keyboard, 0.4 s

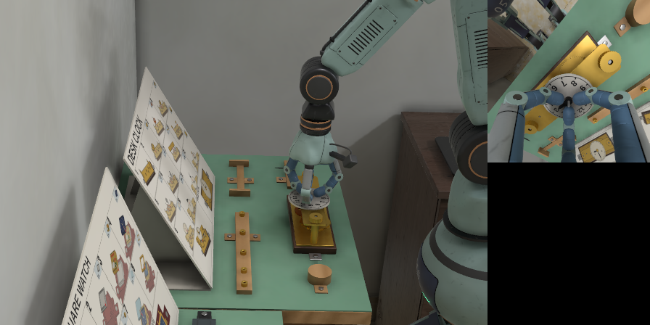R 163 812 1413, 0 100 0, -96 0 -28, 16, tips 0 -17 132, 14 8 133, -13 8 133. Base. Camera 1687, 2 46 89, 100 -4 0

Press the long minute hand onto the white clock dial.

> a1 r5 w1 z5 middle 1 0 0
